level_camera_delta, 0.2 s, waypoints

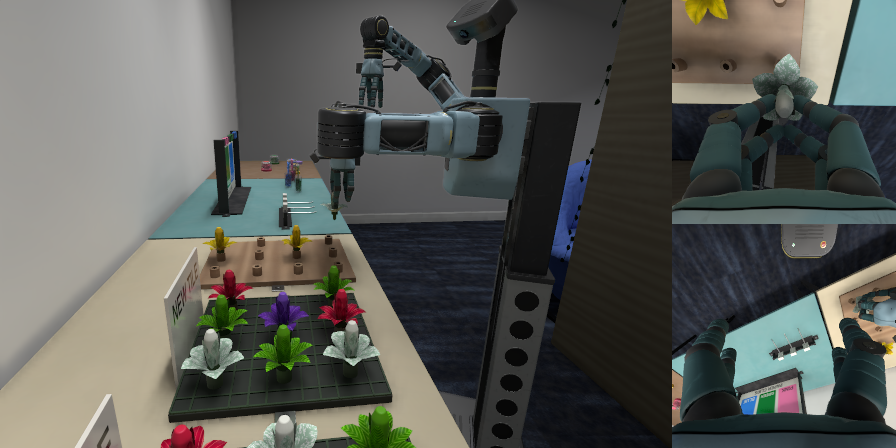R 115 -4 1294, 0 100 0, -29 0 -96, 112, tips 19 -66 131, 19 66 131, -19 66 131, -19 -66 131. L 20 253 1047, -1 100 0, -14 0 99, 12, tips 18 14 130, 19 -14 131, -19 -6 128, -19 6 128. Base. Camera 388, 1 30 95, 100 -2 0

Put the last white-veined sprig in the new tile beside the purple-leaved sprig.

R500500500500500500500t500500500i500500500r500500500 L488462453500500500488t500493498i500512495m500504498r500496498 B500500500
